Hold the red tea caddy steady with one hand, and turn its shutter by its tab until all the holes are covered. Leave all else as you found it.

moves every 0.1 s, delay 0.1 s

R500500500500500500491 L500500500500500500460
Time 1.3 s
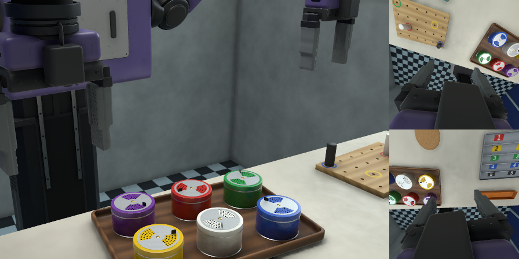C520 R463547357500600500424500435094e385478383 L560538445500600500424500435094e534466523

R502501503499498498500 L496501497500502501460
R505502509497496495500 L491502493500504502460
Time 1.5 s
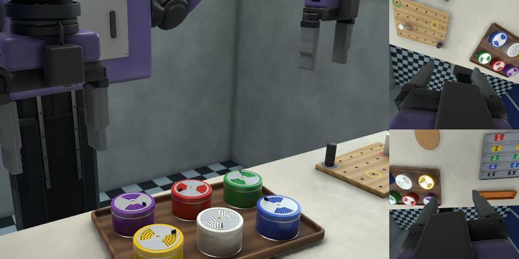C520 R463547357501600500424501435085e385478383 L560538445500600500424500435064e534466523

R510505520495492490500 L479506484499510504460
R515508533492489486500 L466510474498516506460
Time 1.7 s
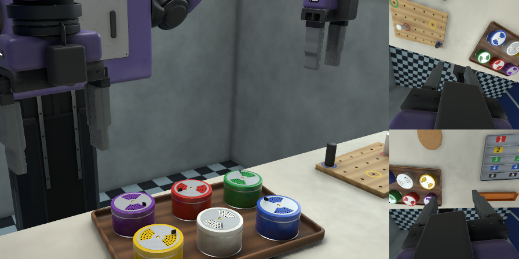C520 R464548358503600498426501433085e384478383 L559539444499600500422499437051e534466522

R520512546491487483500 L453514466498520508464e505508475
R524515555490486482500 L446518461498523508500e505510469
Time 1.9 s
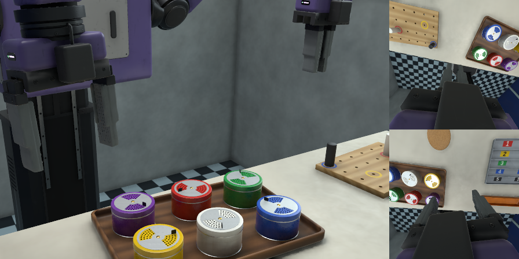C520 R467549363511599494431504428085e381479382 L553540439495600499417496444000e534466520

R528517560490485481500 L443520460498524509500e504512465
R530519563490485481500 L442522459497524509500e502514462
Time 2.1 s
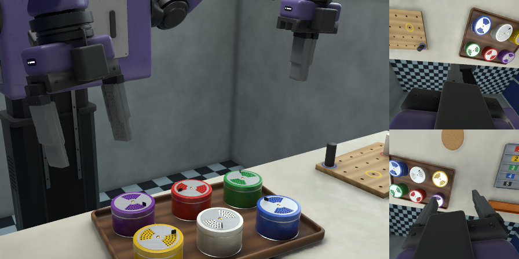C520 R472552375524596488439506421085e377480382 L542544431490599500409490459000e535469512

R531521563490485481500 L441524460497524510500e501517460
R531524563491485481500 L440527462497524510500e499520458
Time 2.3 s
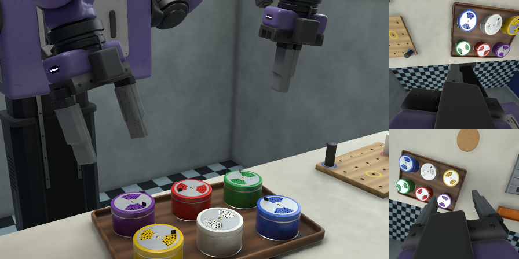C520 R476555382533593486444507417085e377481382 L535547426486599500406486468000e535470508

R532527561491485480500 L440530464497524510500e498522457
R533531559491484480500 L440533467497524510500e497525457
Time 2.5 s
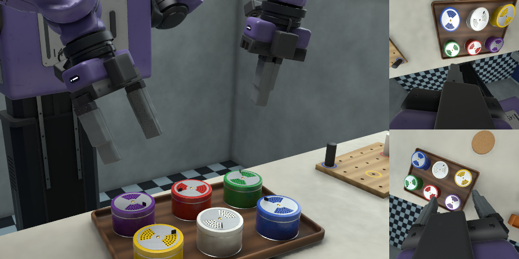C520 R481559392543589483452507413085e380481382 L525551420480598501404481482000e535473502

R532533552491484481500 L444535472497524510500e497528460
R530534544491484481500 L448537478497523510500e497531463
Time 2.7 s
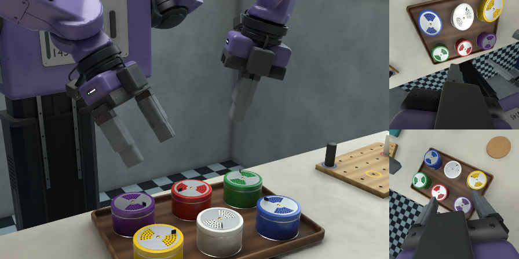C520 R488565403556581482462506408085e390482380 L513558414474597504403474499000e534479491

R527532533491485481500 L456536485498521509500e498530470
R523529522491485481500 L465533491498518507500
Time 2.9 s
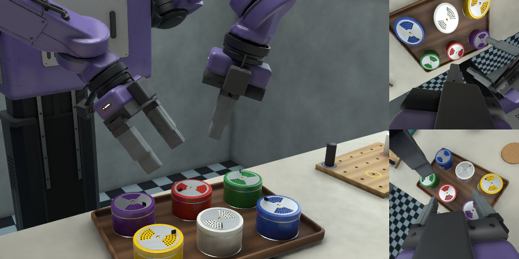C520 R493571409565574483471504404085e396487378 L505564411470595507406469511000e534484485

R517523514492487483500 L475527496498514506500
R512517507494490487500 L483519499498510504500
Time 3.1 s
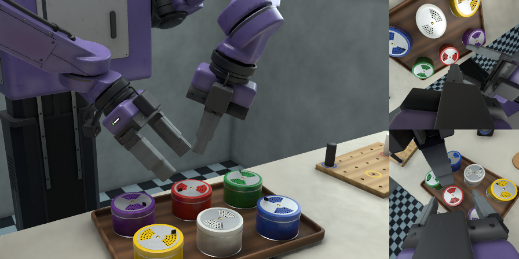C520 R496575412573566486479502402085e399494376 L500569410467594509408466520000e533487482

R507510503496494492500 L491512501499506502500
hold
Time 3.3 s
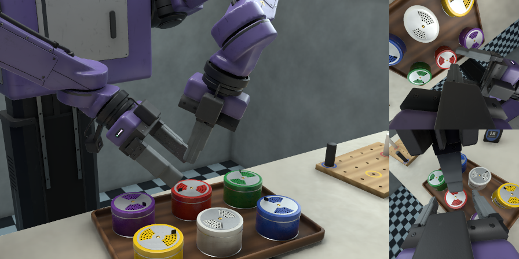C520 R497577412578562487483501401085e400498375 L498572410466593509410465524000e533489481

R501502500499499498500
hold
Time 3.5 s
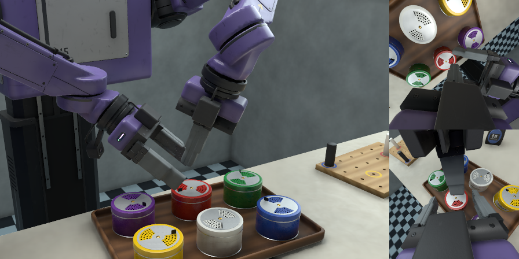C520 R498577413578561487484500401085e400499375 L498572410466593510410464525000e533489481

hold
hold
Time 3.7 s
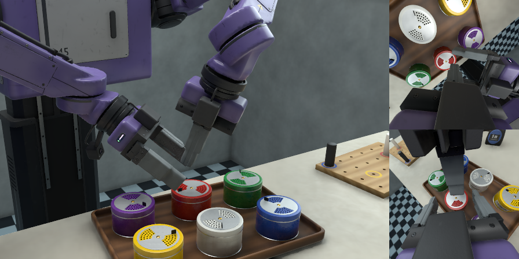C520 R498578412579560487484500401085e400499375 L498572410466593510410465525000e533489481

R503508499 L498503500
R506515498 L495507501
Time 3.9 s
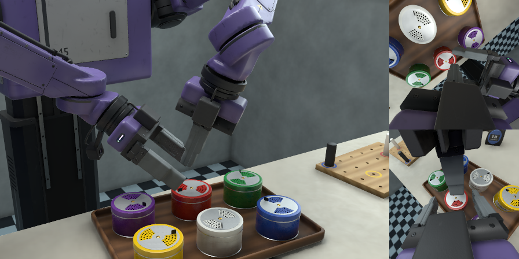C520 R498578412579560487484500401085e400499375 L498572410466593510410465525000e533489481

R508522497 L492512502500501501500
R509523497 L490515502
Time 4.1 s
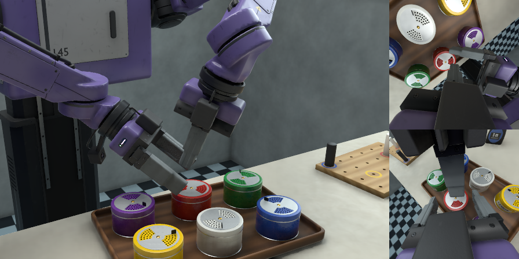C520 R499581412579560487484500401085e402502374 L497574410466593510410464525000e533490480

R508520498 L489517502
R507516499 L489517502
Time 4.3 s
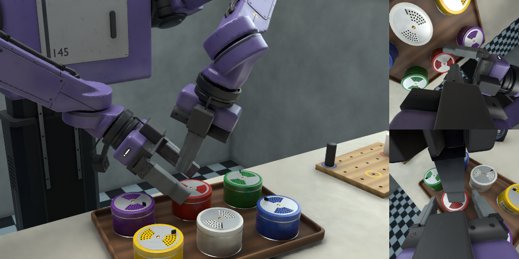C520 R500584411579560487484500401085e403503374 L495576410465593510410464526000e533491480

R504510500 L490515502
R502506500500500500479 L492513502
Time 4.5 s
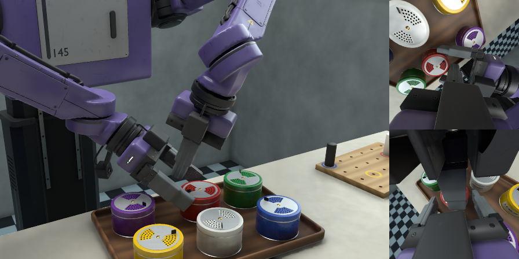C520 R501587411579560487484500401085e405506374 L493579411465593510410464526000e533492478

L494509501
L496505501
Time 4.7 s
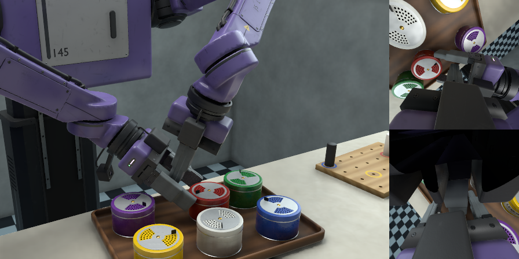C520 R502588411579560487484500401064e405506374 L492581411465593510410464526000e532493478

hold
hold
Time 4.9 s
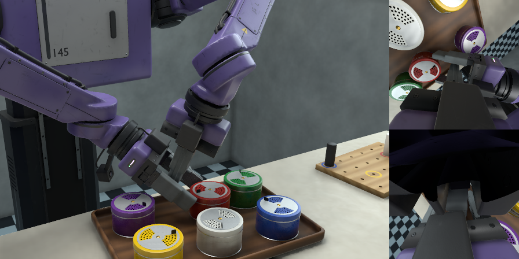C520 R502588411579560487484500401064e406507374 L492582411465593510410464526000e532493478

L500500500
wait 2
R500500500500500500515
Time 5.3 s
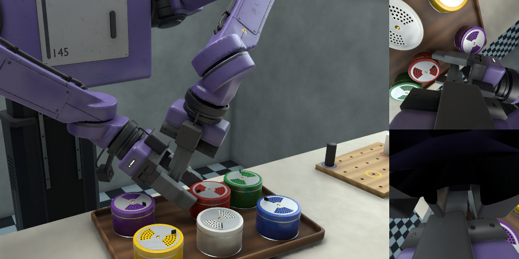C520 R502588411579560487484500401064e406507374 L492582411465593510410464526000e532493478

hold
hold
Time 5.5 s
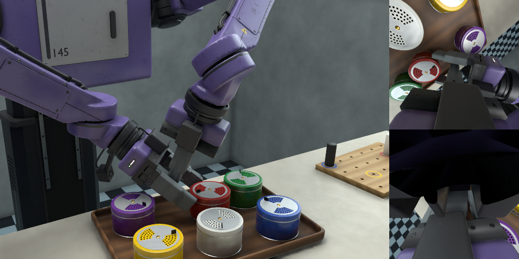C520 R502588411579560487484500401079e406507374 L492582411465593510410464526000e532493478

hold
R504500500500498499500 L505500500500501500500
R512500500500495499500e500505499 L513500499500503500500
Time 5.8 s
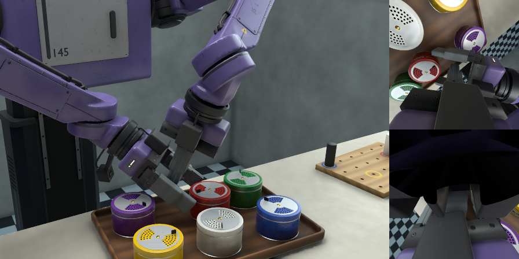C520 R502588411579560487484500401079e406507374 L492582411465593510410464526000e532493478

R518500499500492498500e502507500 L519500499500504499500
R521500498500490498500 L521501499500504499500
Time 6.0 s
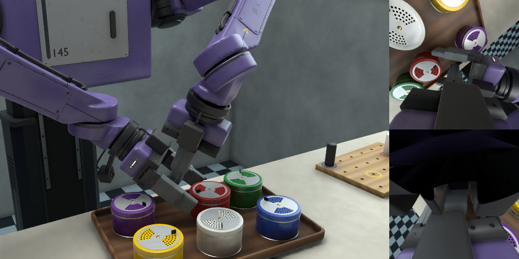C520 R504588411580560490487500401079e406508374 L494582411465593510411464527000e533494478

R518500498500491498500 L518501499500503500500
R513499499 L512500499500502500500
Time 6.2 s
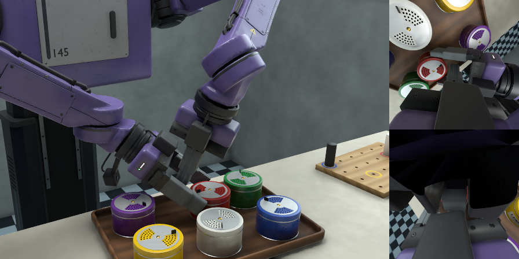C520 R506588411580559493491500400079e406508374 L497582411466593511411464529000e533494478

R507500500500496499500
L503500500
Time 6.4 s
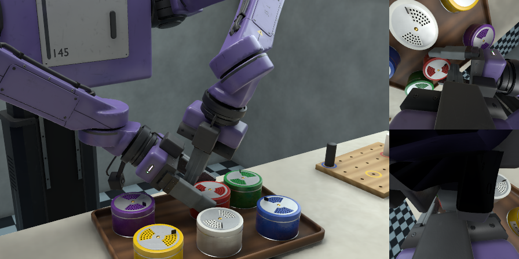C520 R509588411581558497496500400079e407508374 L499582411466593512412464530000e534495479

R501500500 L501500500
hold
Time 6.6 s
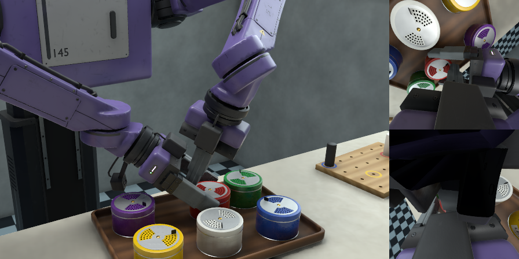C520 R510588411581558498497500400079e407509374 L500582411466593512412464530000e534495479

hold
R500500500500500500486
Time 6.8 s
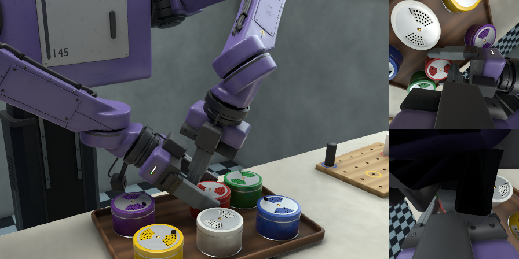C520 R510588411582558498497500400079e407509374 L500582410466593512412464530000e534495479

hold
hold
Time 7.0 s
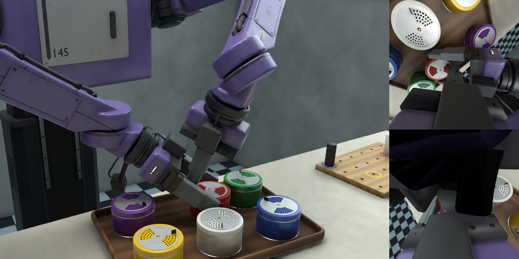C520 R510588411582558498497500400069e407509374 L500582410466593512412464530000e534495478

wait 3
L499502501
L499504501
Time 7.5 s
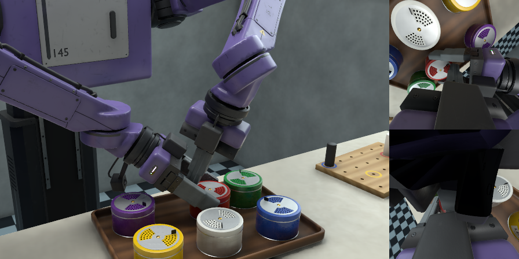C520 R510588410582558498497500400069e407509374 L500582410466593512412464530000e534495478

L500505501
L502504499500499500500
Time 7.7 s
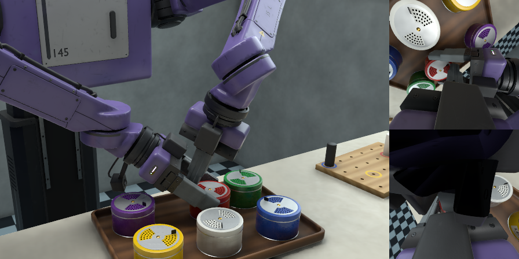C520 R510588410582558498497500400069e407509374 L500583411466593512412464530000e534495478

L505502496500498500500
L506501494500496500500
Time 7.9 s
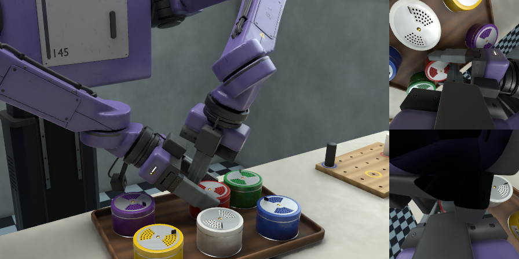C520 R510588410582558498497500400069e407509374 L500583410466593511412464530000e534495478

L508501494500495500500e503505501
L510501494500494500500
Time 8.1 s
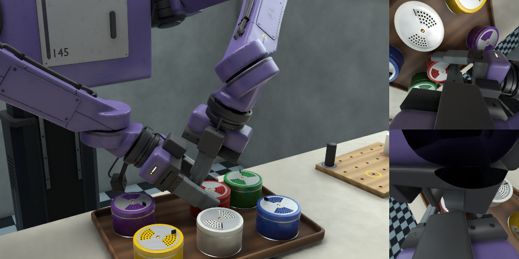C520 R510588410582558498497500400069e407509374 L501583409466593511411464528000e534496478

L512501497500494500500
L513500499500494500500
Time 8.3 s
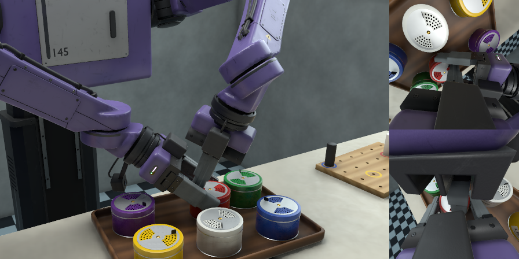C520 R510588411582558498497500400069e407509374 L502584408465593510410464525000e534497478

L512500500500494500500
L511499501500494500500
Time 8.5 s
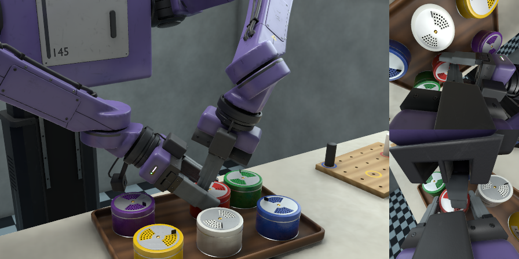C520 R510588411582558498497500400069e407509374 L505584408465593508409464521000e535497479

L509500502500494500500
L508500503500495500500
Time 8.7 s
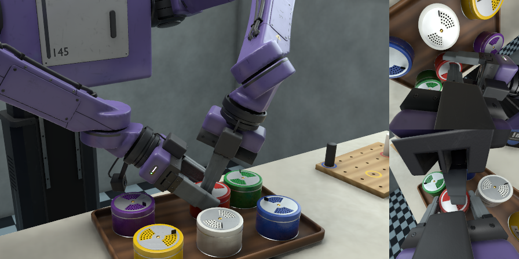C520 R510588411582558498497500400069e407509374 L506584408465593507409464519000e536497480

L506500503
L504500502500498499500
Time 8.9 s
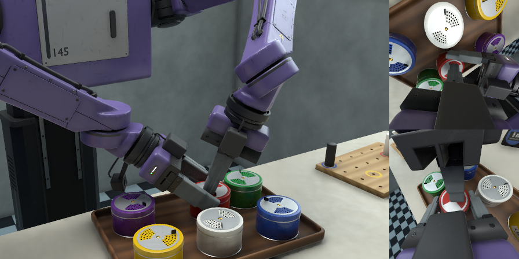C520 R510588411582558498497500400069e407509374 L508584409464593506408464516000e536497481

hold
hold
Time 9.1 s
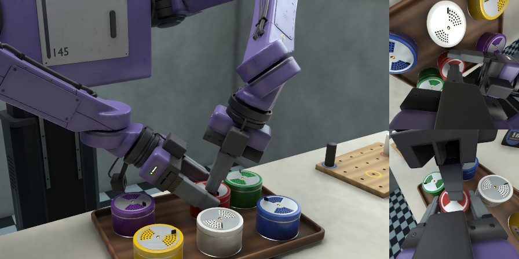C520 R510588411582558498497500400069e407509374 L508584409465593506408464515000e537496481

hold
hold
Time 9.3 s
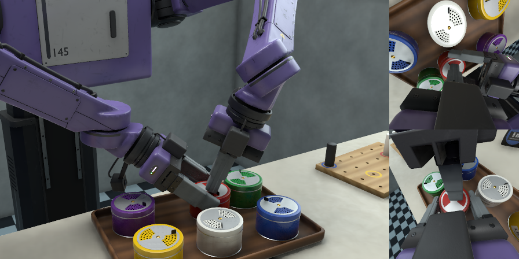C520 R510588411582558498497500400069e407509374 L508584409465593506408464515000e537496481

L499499500
R500500500500500500510 L498496499
L500491499
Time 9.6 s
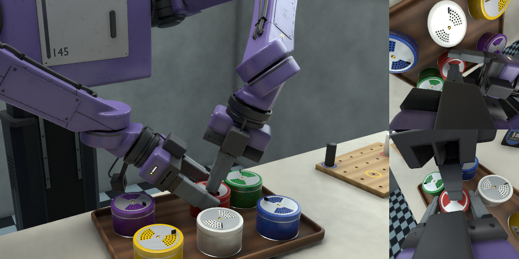C520 R510588411582558498497500400069e407509374 L508584409465593506408465515000e537496481

L503484499
R500499500 L509474501
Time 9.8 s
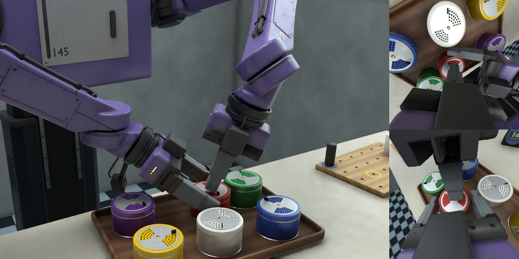C520 R510588410582558498497500400079e407509374 L508583409465594506408465515000e537495481

R500498501 L516466503
R498492501 L524461505
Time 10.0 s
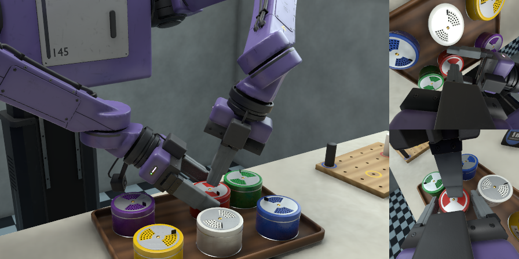C520 R510588410582558498497500400079e407509374 L510578409465594506408465515000e537492483

R495485501 L530460507500500501525e507488518
R492473500 L536461510e508490520
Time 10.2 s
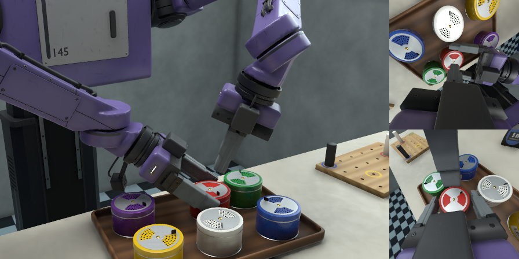C520 R510587411582558498497500400079e406507374 L514571410465594505408465515000e538490486

R488464499 L540465512500500500540e508492519
R481455492 L541470513500500500530e507494517
